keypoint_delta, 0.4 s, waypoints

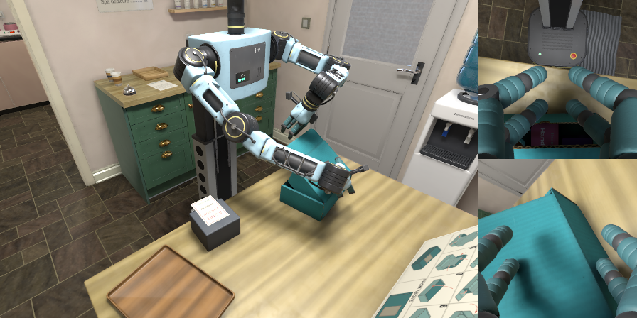R 342 553 721, 42 54 73, 31 67 -68, 80, tips 18 -48 131, 19 48 131, -19 48 131, -19 -48 131. L 186 457 878, -34 88 32, 66 -2 75, 18, tips 19 18 131, 19 -17 131, -19 -17 131, -19 17 131. Base. Camera 663, -1 55 83, 100 1 0

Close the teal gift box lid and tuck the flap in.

R499500500t500500500i500500500m500500500r500500499 L496491479487492511482490503t500501500i500500500m500500500r500500500 B500500500
